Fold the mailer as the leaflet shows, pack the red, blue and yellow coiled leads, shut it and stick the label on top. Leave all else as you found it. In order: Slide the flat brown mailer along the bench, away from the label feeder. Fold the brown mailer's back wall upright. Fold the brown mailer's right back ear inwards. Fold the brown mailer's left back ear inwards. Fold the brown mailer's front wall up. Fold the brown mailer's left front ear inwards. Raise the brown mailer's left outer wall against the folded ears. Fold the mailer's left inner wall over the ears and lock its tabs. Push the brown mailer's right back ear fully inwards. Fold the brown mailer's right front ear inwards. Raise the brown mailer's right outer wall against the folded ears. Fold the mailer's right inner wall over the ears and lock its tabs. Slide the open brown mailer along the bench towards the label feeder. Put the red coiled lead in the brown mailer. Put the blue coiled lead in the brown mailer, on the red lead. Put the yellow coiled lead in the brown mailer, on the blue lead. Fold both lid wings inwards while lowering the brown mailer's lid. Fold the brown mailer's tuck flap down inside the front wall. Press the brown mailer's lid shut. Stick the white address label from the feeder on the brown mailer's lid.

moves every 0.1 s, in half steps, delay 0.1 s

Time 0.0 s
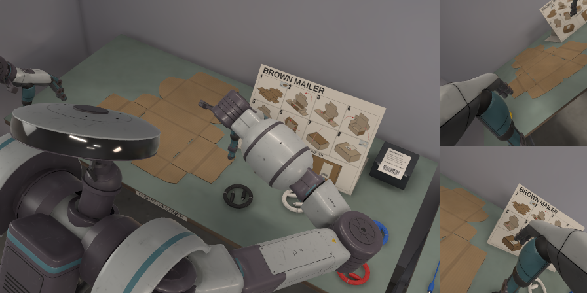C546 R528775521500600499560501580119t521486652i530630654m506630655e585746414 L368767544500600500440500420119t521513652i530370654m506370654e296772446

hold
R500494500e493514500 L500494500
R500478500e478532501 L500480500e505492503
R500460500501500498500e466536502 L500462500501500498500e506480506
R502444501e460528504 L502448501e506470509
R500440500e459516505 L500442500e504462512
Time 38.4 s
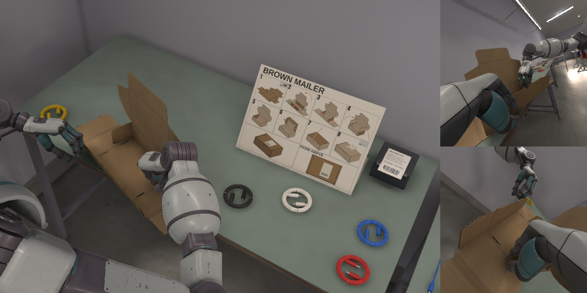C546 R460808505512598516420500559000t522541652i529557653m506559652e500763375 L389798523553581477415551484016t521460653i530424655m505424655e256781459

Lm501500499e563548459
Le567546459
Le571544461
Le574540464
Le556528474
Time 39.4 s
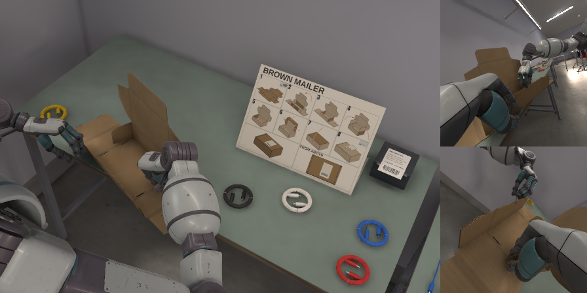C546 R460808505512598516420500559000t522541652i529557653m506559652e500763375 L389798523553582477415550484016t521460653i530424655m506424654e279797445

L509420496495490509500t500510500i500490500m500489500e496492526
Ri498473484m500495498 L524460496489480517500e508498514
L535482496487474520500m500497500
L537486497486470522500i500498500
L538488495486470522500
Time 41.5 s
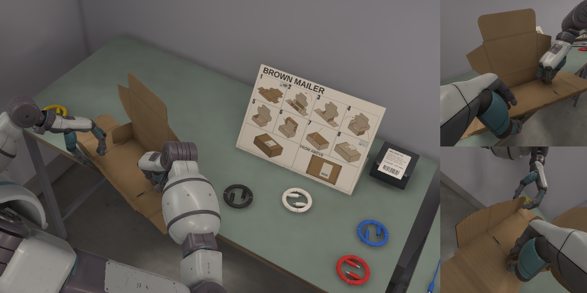C546 R460808504512598516420500559000t522541652i530557653m506559652e500763375 L406797522532592477423511437036t521470653i530414655m506414654e293799450

Rt509531488m501496498 Lt500496500i500505500m500504500
Lt500497500i500505500m500504500
Lt500497500i500505500m500504500
Rm500495497 Lt500496500i500505500m500504500
Lt500501500i500505500m500504500
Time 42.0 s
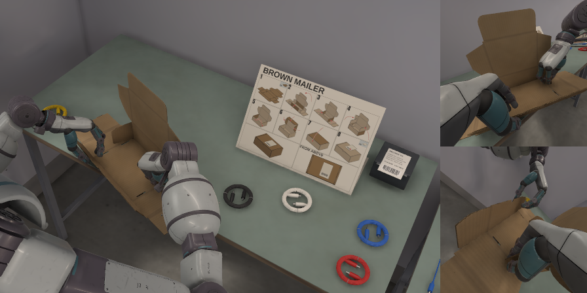C546 R460808504512598516420500559000t522541652i530557653m507559652e500763375 L406797522532592477423511437023t521464653i530422655m506421654e293799450

Li500505500m500504500
Li500505500m500504500
Li500505500m500504500
Li500506500m500504500
Li500506500m500504500
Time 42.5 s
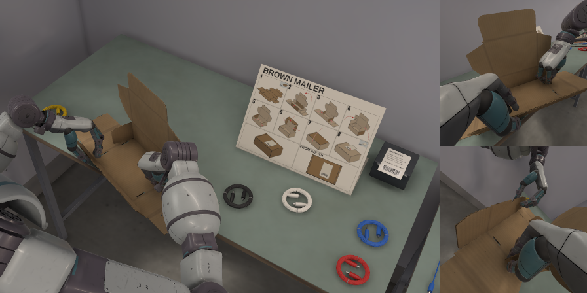C546 R460808504512598516420500559000t522541652i530557653m506559652e500763375 L406797522532592477423511437016t521465653i530430655m506427654e293799450

Lm500504500
Lm500504500
Lm500504500
Lt500495499i500503499m500500499
Lt501483496i499510496m500503498
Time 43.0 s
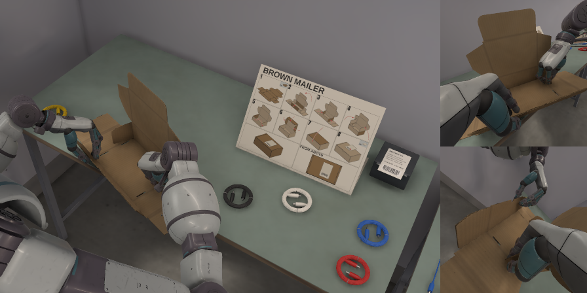C546 R460808504512598516420500559000t522541652i530557653m506559652e500763375 L406797522532592477423511437010t521465653i530436655m506433654e293799450

Lt500497500i500501500m500499500
Lt501488497i500507497m500504499
Lt503476491i499517492m500508497
L502502501t504467486i499523488m501511495
hold
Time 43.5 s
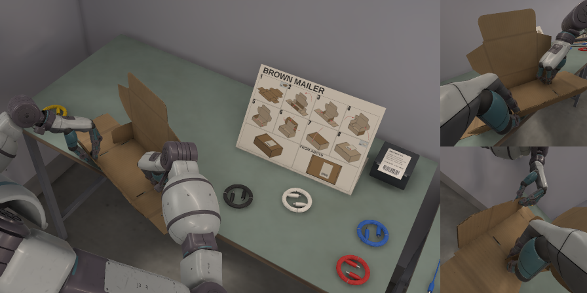C546 R460808504512598516420500559000t522541652i530557653m506559652e500763375 L406797522532592477423511437000t522458652i531440654m506437653e293799450

Lt504467486i496523488m501510495
Li498524488
hold
R500506500
R500502500
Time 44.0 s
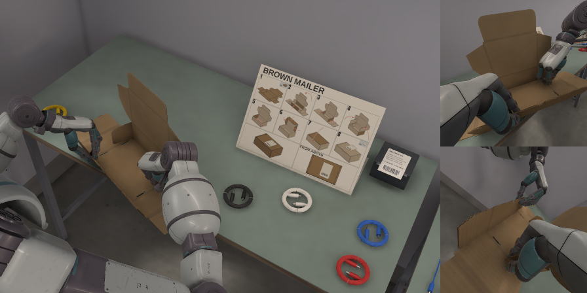C546 R460808504512598516420500559000t522541652i530557653m506559652e500763375 L406796522533592477423512437000t521457652i530440654m507438653e293799450

R499500502 L500502493502498501500
R498500503 L496502479502492501500
R500500504499502502500 L496502465499488502500
R500502504 L496502457499484502500
L497502458499484502500
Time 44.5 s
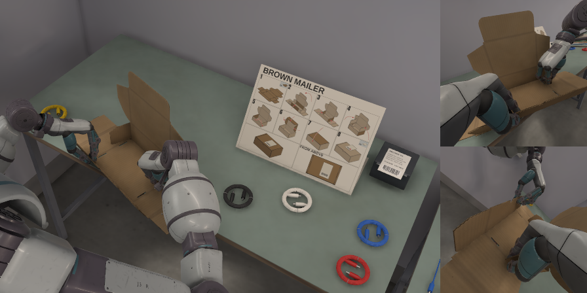C546 R460808505512598515420500560000t522541652i530557653m506559652e501762375 L405796519534592480427512433000t521457652i530440654m507438653e292800445

R501504503 L499502460500482500500
L501502461500482500500
L502502459499482502500
L504502460499482502500
L504502460499482502500e493502458
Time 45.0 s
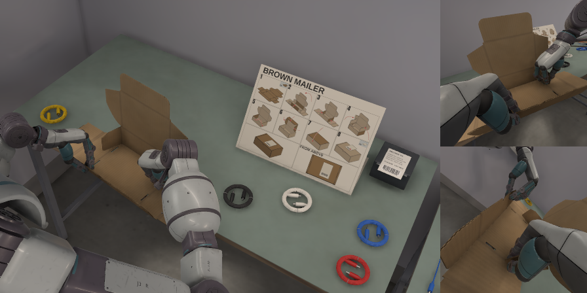C546 R460807506512598515420500560000t522541652i530556653m506560652e500762376 L405796510537592485438512423000t521457652i530440654m507438653e293803431

R500508500 L504502467499486502500e480496478
R500514500 L502502482499492502500e482496496
R500520500
R503522499 L500502500
R504520500
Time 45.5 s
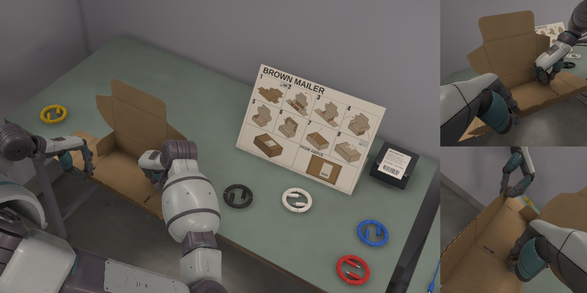C546 R460808505512598515420500560000t521541652i530556653m506560652e500763376 L405796504538592488446512416000t522457652i530440654m507438653e292803425

hold
Rt504533486i498481490m501492496
hold
hold
Lt503483494i499512494m500504498
